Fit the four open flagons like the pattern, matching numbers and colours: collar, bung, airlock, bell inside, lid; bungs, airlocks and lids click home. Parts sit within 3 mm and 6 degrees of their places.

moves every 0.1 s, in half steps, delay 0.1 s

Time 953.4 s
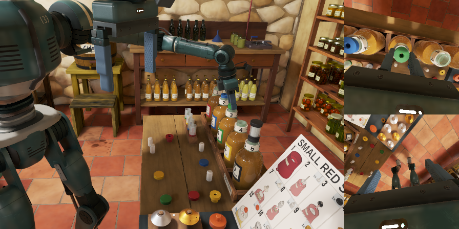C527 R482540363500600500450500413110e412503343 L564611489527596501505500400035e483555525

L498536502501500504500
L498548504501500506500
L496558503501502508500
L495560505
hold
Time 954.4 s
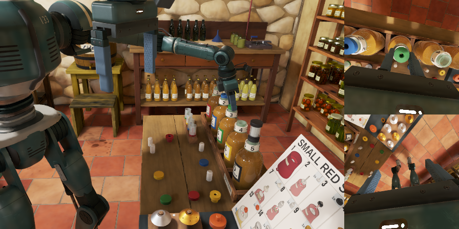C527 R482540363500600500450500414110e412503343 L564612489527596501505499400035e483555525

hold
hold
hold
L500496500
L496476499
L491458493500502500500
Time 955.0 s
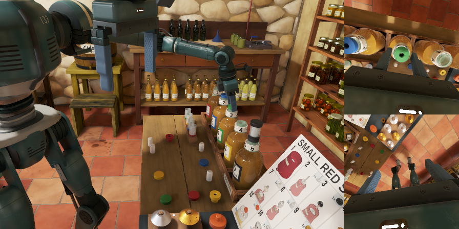C527 R482540363500600500450500413110e412503343 L563611489526597501505500400047e483554525

L474460466500504500503e499480510
L460478436500508500500
L458504420500510500500
L465528413500510500500
L471542412500510502500
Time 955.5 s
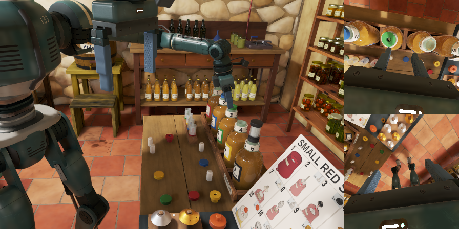C527 R482540363500600500450500413110e412503343 L555605475527596500499500400050e484554524

L473548412500510502500
L477550416500510500500
L478552419498510500500
L478556419498508500500
L480558419500510500500
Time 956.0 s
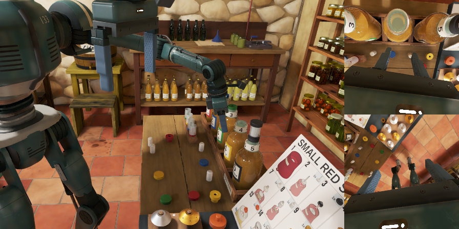C527 R482540363500600500450500413110e412503343 L548619452526597497489500401050e487562510

L482558421500510500500e508524439
L482560423500510500500
L484560423500510500500
L481566425500510500500
L483566427498510498500
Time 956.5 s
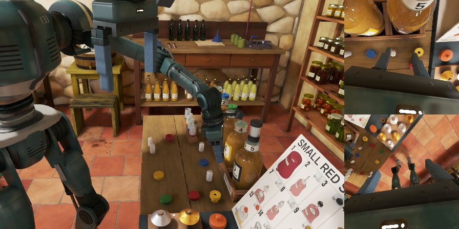C527 R482540363500600500450500413110e412503343 L544636430525597495480500402050e488570492

L484568433498508500500
L488558450500506500500
L492542467500504500500
L496522485
hold
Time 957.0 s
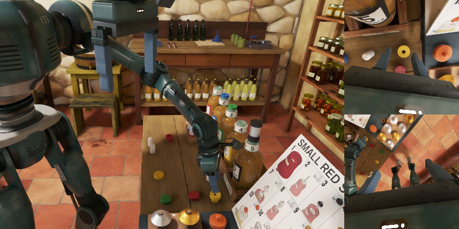C527 R482540363500600500450500413110e412503343 L540651416524597494474500403050e484576478

hold
hold
hold
L501514496
L501528492
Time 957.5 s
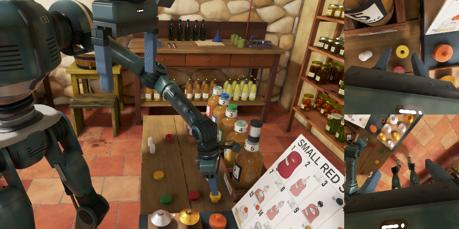C527 R482540363500600500450500413110e412503343 L540652415525597493475500403050e484576477

L501532494
L500528498
L498520500
L500510500
hold
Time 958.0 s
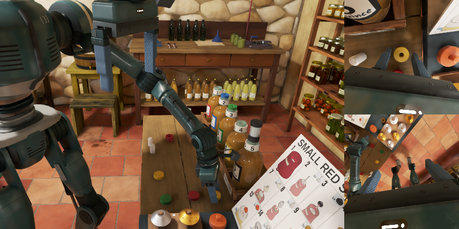C527 R482540363500600500450500413110e412503343 L540658415525597493475500403050e482578472

hold
L498500500500502500483
hold
hold
hold
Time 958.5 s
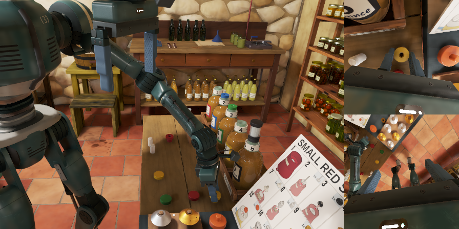C527 R482540363500600500450500413110e412503343 L540659415525597493474500404035e482579473

L502498500500498500490
L503482504
L505460507
L510438519500498500500e523472543
L515420528500494500500e526464552
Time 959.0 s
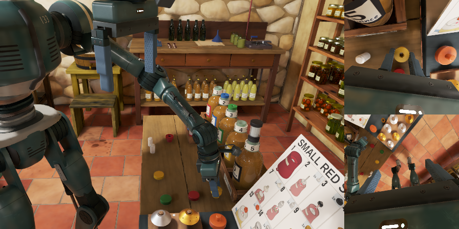C527 R482540363500600500450500413110e412503343 L541650417525597493475500403034e485575478

L520412535500494500500e524462551
L519412539500494500500
L519414543500494500500
L520416545500494500500
L520418547500494500500
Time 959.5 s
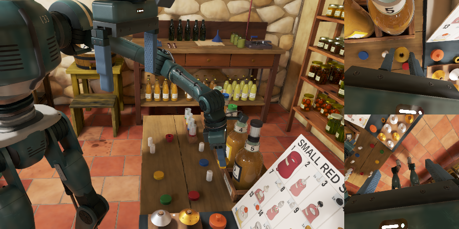C527 R482540363500600500450500413110e412503343 L547626428526596495481500402034e490566493

L522420551502494500500
L523426557502492502500
L524432564500492502500
L527440570500494500500e502464545
L533450575500494500500
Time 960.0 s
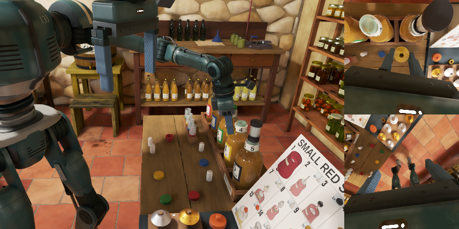C527 R482540363500600500450500414110e412503343 L553606445526597497487500401034e491556504

L545470574500494500500
L556488570500494500500
L552502549
L539506523502498498500
L521504507502498498500
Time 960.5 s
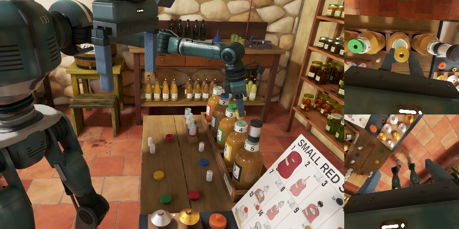C527 R482540363500600500450500413110e412503343 L565603460525597498491500400034e491553506

hold
hold
hold
L500508500
L500516500
L500520500
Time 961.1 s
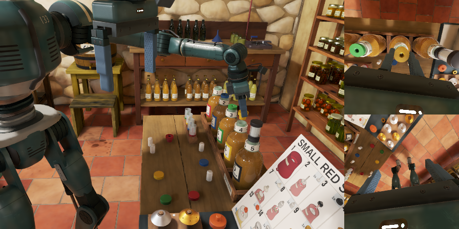C527 R482540363500600500450500413110e412503343 L566604460526597498492500400034e491554505

L500520500
L498520500
L498522500
L500520500
L500520500
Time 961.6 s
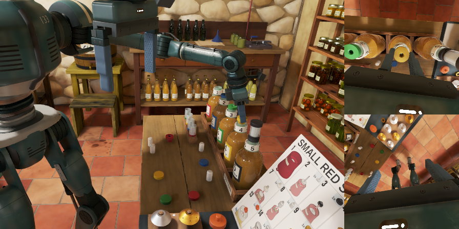C527 R482540363500600500450500413110e412503343 L566610460526597498492500400034e491556505

L500524500500500502500
L498536502501500504500
L498548504
L498558504501500506500
L498560504
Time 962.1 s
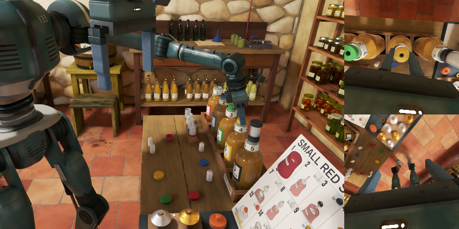C527 R481539363501600500450500413110e412503343 L566611460527596497492499400034e491557504

hold
hold
L500532502501500504500
L500508500502500502509
L500502500
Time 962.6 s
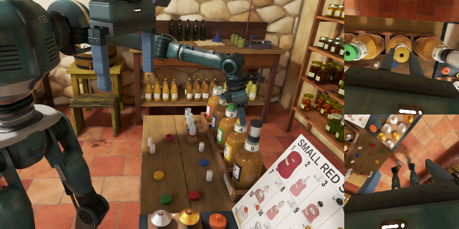C527 R482540363500600500450500414110e412503343 L566611460526596498492500400035e490557505

L500500500500500500513
L500500498500502500500
hold
hold
L500496500
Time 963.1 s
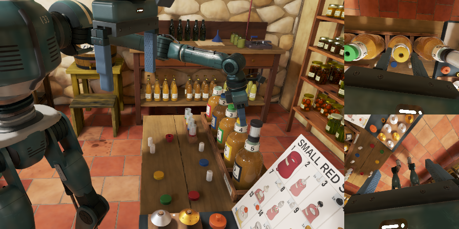C527 R482539363500600500450500413110e412503343 L566611460526597498491500400048e491557505

L494478501
L481462504500498500500e499482524
L452470516500494500503e487484557
L423488530500490500500
L415510546500490500500
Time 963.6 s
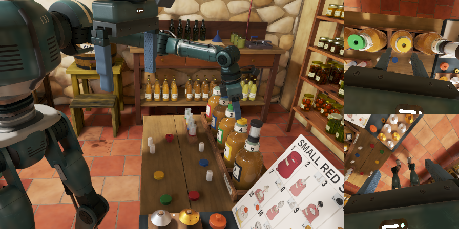C527 R482540363500600500450500413110e412503343 L556605463526596499495500400051e487554516

L420528554500490502500
L426540557500488502500
L430544558500488502500
L432548560500490502500
L434552560500490500500
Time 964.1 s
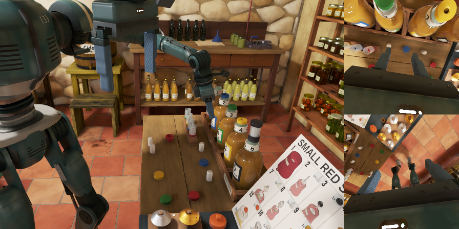C527 R482540363500600500450500413110e412503343 L536615479526597502506500400051e475553536

L438554559500490500500
L440556557500490502500
L440558555500490502500
L440560555500488500500
L441562553500488500500
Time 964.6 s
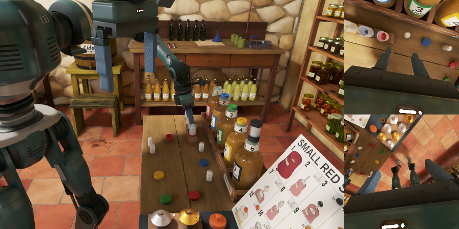C527 R482540363500600500450500413110e412503343 L519631494526597504516500401051e465547548

L441564549500490500500
L440566545500490500500
L441566539500490502500
L453556524500492502500
L466540510
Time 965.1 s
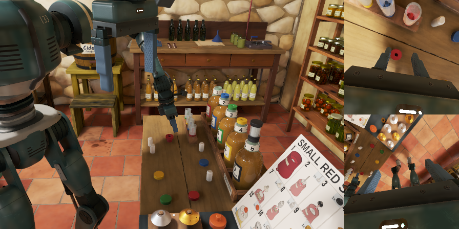C527 R482540363500600500450500413110e412503343 L504649505525597507526500403051e462546551

L483522504
L496506501
hold
hold
L500514502
L498528502
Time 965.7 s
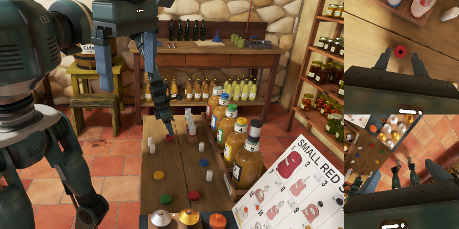C527 R482540363500600500450500413110e412503343 L502652506525597507526500403051e462548550

L498534500
L500530500
L500520500
L500508500
L500502500
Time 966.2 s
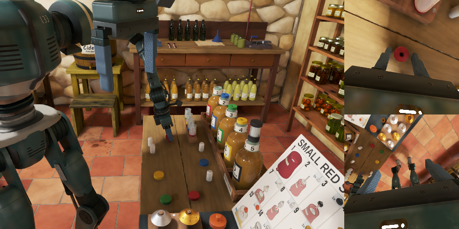C527 R482540363500600500450500413110e412503343 L502659506525597507526500403051e463552549

hold
L500500500500500500483
hold
hold
hold
hold
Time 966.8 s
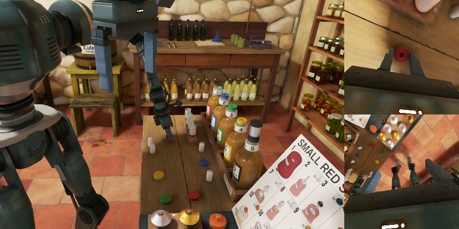C527 R482540363500600500450500413110e412503343 L502659506525597507526500403036e463552549

hold
L502490500500500500490
L504474502
L515452512
L531432524500498500500
L544424532
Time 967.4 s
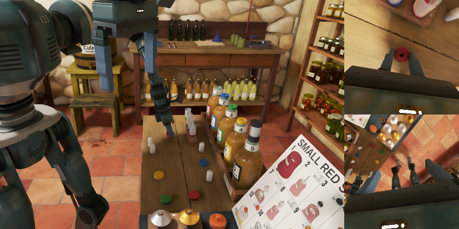C527 R482540363500600500450500413110e412503343 L504651508525597507526500403035e461545551

L550424535500498500500
L554426537
L555430541
L557432544
L561434544500498498500e489488507
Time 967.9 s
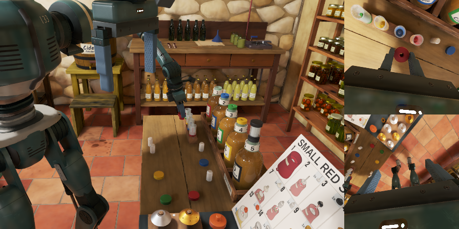C527 R482540363500600500450500413110e412503343 L518631518524597507527500404035e456534554

L561436544e491496505
L563438544502498500500
L565440547
L564444549
L566448549500498498500
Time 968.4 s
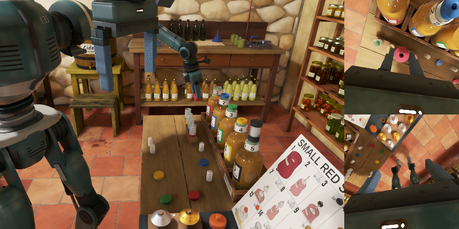C527 R482540363500600500450500413110e412503343 L535613531524597507528500404035e457535554

L570452551
L574460554
L575470556502498500500
L564486549
L546504534
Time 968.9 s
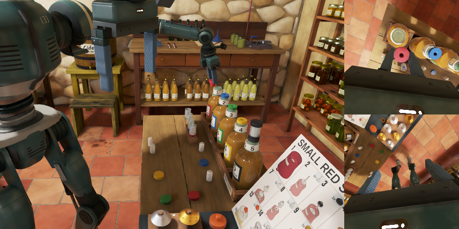C527 R482540363500600500450500413110e412503343 L555602545524597507530499405035e468544546

L526510519
L511506507
hold
hold
hold
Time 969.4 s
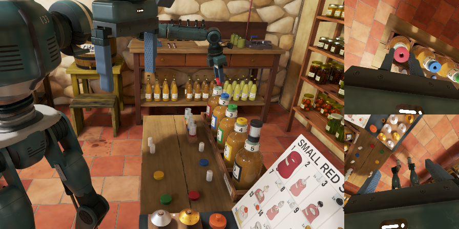C527 R482540363500600500450500413110e412503343 L560604548525597507530500405035e471547543

L498508502
L498516502
L498520500
L500520500
L500520500
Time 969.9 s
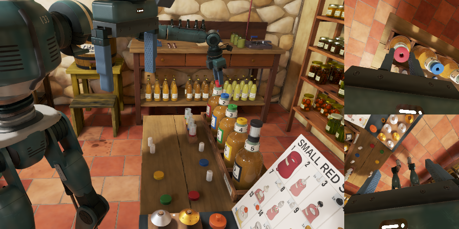C527 R482540363500600500450500413110e412503343 L559607548525597508530500405035e471548543

L500522500
L500522500
L500520500
L498524500500500502500
L496536501499500504500
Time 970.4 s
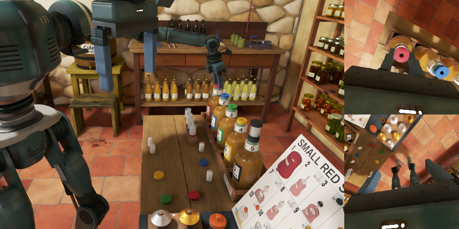C527 R482539363501600500450500413110e412503343 L559611549525596507530499405035e471549542

L496550501
L496560501499502508500
L496560501
hold
hold
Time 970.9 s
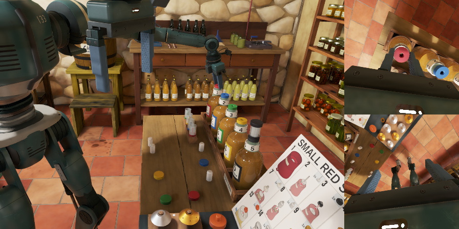C527 R481540362501600500450501413110e412503343 L559612549527596506530498405035e471550542

hold
L496532501503500508500
L498510500503500504508
L500502500
L500500500501500504513
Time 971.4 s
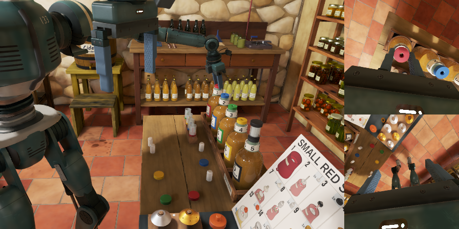C527 R482540363500600500450500413110e412503343 L559612549526596507530499405035e470549543

hold
hold
hold
L498496500
L492478499
L480462501500500500497
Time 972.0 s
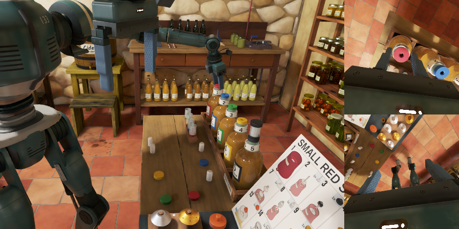C527 R482539363500600500450500413110e412503343 L559611548524597508530500405048e470548543

L449466506500502500500
L421484506500504500500
L411522505500504500500
L419558502498504500500e450452532
L431580503498504502500e468474516
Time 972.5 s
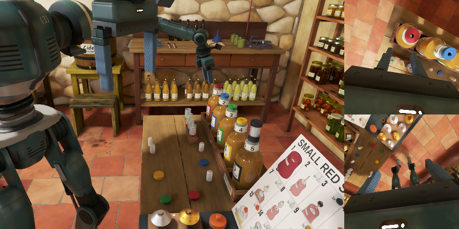C527 R482539363500600500450500413110e412503343 L542609550525596508528501404045e455533555

L441588502498504502500
L445592503500504502500
L451588504500504500500
L462572501
L474550501500502500500
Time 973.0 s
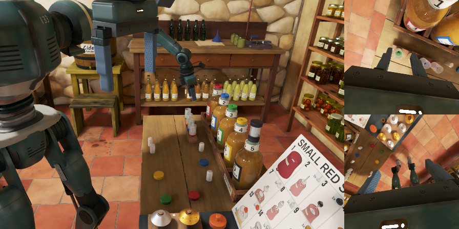C527 R482540363500600500450500413110e412503343 L527633550525597507525500403045e454533555

L488526500
hold
L500500500
hold
L500502500
L500518498
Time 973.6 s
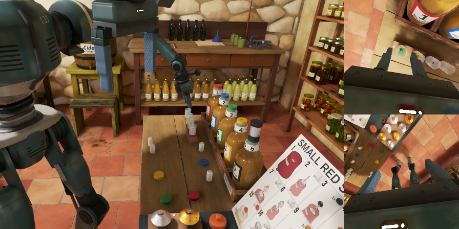C527 R482540363500600500450500413110e412503343 L524638550525597506524500403045e455534555

L501536496
L501544496
L500540498
L500526500
L500512500
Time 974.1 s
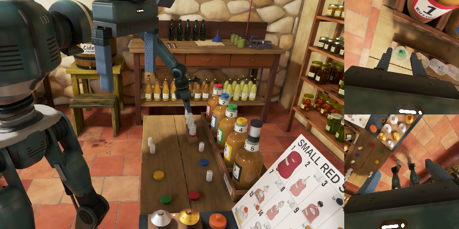C527 R482540363500600500450500413110e412503343 L524647550525597506524500403045e458540553

L500506500
hold
hold
L500500500500500500484
hold
hold
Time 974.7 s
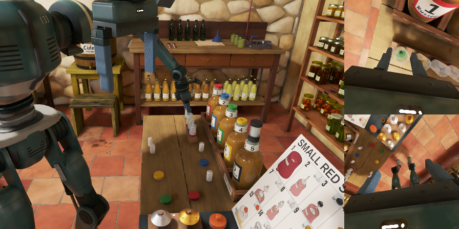C527 R482540363500600500450500413110e412503343 L524648550525597506524500403041e459541553

hold
L500496500500500500490
L500480500
L502460498
L508436487500502500500
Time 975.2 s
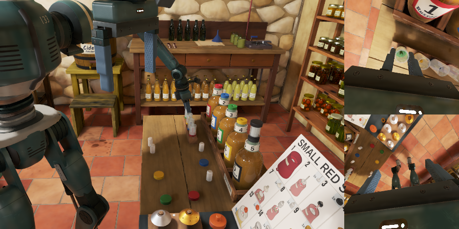C527 R482540363500600500450500413110e412503343 L524645550525597507524500403030e457538554

L515418474
L525416459500504500500
L535424450500506500500
L540430443500506500500
L540430439500508500500
